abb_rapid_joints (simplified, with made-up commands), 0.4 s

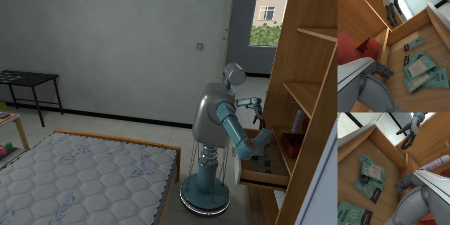R joints 58 66 -70 132 66 -48 -13, 388 -168 206, 17 -1 -99, 28 96 3, 96, tips 15 -12 123, 21 106 124, 4 106 125. L joints 16 44 -11 127 67 -82 -24, 390 214 202, 0 0 -100, -47 88 0, 96, tips 15 12 123, 21 -106 124, 4 -106 125. Torso joints 283. Base. Camera -20 -1565 1118, -19 88 -44, 98 22 1
T_ROB_R: MoveAbsJ [58.5,66.1,-70.1,131.5,66.1,-47.5,-13.1], v10, fine, tool0;
T_ROB_R: g_MoveTo 96.0;
T_ROB_R: Set_thumb [15.1,-12.0,123.1];
T_ROB_R: Set_index [21.2,105.6,124.3];
T_ROB_R: Set_middle [4.1,106.3,125.3];
T_ROB_L: MoveAbsJ [16.5,44.3,-11.1,126.6,67.2,-81.6,-23.9], v10, fine, tool0;
T_ROB_L: g_MoveTo 96.0;
T_ROB_L: Set_thumb [15.1,11.9,123.1];
T_ROB_L: Set_index [21.2,-105.6,124.3];
T_ROB_L: Set_middle [4.1,-106.2,125.3];
Set_torso [283.1];
Set_base [0.0,0.0,0.0];

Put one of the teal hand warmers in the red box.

T_ROB_R: MoveAbsJ [58.7,65.6,-70.0,131.2,72.2,-51.2,-8.8], v60, fine, tool0;
T_ROB_R: Set_thumb [15.0,-12.0,123.1];
Set_base [0.1,0.2,0.0];
